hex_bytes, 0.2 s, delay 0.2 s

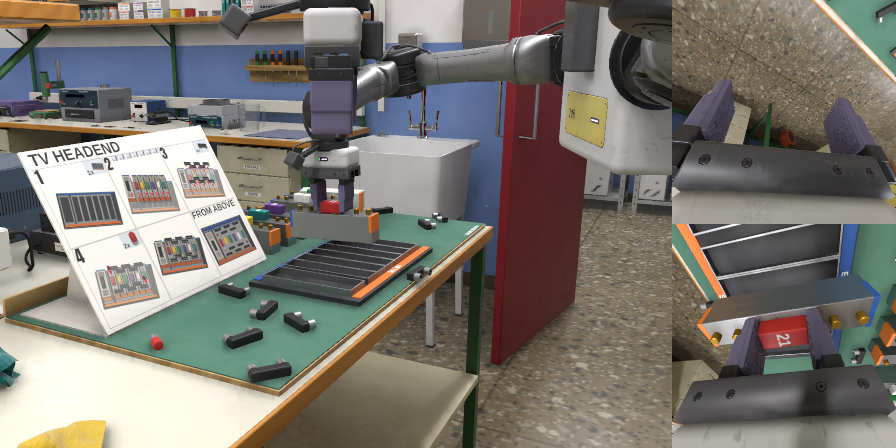R -7 273 1209, 4 100 -2, -88 5 47, 43. L -1 65 692, 0 100 0, 7 0 100, 94. Base. Camera 417, 0 25 97, 100 1 0

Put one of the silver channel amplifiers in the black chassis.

86E7E9878800800800A61800800800800800800000800800800
